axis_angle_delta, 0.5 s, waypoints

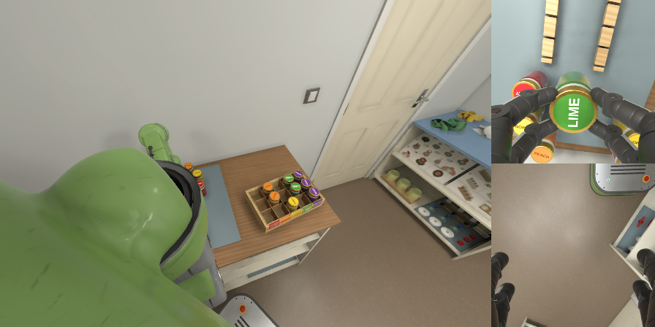R 379 -369 1065, 0 0 -100, 0 100 0, 126, tips 18 -74 147, 18 74 147, -18 74 147, -18 -74 147. L 237 590 1053, 0 1 -100, -92 38 0, 31, tips 19 24 146, 18 -23 146, -18 -22 146, -18 24 146. Base. Head 42 47. Camera 91 54 1670, 51 45 -73, 67 -74 0

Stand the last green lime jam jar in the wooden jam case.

right position: 0.0 0.0 0.0; rotation: 1.00 -0.04 0.00 0.2
left position: 12.9 -15.1 0.6; rotation: -1.00 -0.05 -0.04 0.5; gripper: 1.6; thumb: -0.1 -1.6 -0.6; index: 0.0 2.5 -0.9; middle: 0.0 2.2 -0.9; ring: 0.0 -2.2 -0.8
base: 0.0 0.0 0.0
head: -0.1 0.0
